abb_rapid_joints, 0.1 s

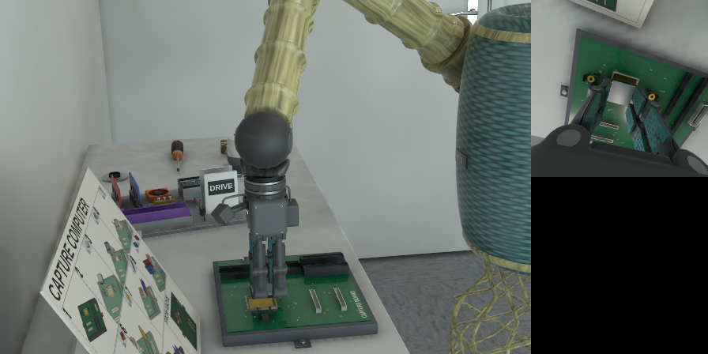R joints 128 -16 52 85 -39 -56 71, 632 330 60, 1 0 -100, 0 -100 0, 35. Torso joints 520. Camera 767 1522 626, -11 -94 -31, -99 12 -3
MoveAbsJ [128.1,-15.6,52.4,84.9,-39.3,-56.1,71.0], vmax, fine, tool0;
g_MoveTo 34.9;
Set_torso [520.5];

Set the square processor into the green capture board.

MoveAbsJ [127.9,-15.6,52.3,84.8,-39.4,-56.0,70.9], vmax, fine, tool0;
g_MoveTo 0.3;
